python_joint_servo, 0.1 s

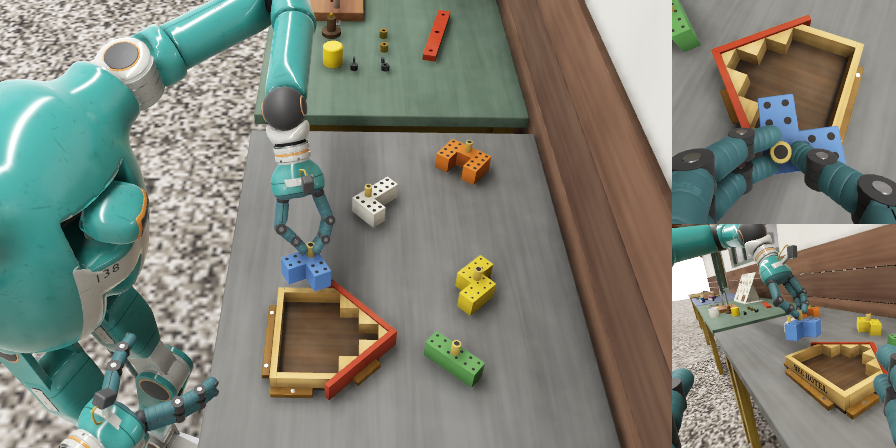R joints 12 39 14 118 -59 75 -145, 360 -182 162, 13 99 -7, 99 -13 -6, 126, tips 0 -75 146, 12 74 147, -12 74 147. L joints 98 82 -81 132 -97 50 -64, 437 137 137, 35 -40 -85, -77 -64 -1, 5, tips 0 12 145, 12 -10 147, -12 -11 146. Torso joints 464. Base. Camera 810 -618 1033, -28 65 -71, 92 39 0
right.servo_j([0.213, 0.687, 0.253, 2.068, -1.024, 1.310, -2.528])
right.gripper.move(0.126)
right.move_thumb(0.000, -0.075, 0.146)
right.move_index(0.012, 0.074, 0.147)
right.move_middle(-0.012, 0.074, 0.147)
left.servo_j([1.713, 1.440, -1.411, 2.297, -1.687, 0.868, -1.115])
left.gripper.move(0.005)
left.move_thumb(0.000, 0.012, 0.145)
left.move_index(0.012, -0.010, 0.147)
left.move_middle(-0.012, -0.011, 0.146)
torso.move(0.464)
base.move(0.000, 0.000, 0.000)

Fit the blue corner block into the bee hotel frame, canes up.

left.servo_j([1.725, 1.363, -1.403, 2.281, -1.811, 0.937, -0.844])
left.gripper.move(0.000)
left.move_thumb(0.000, 0.000, 0.140)
left.move_index(0.012, -0.001, 0.143)
left.move_middle(-0.012, -0.002, 0.143)
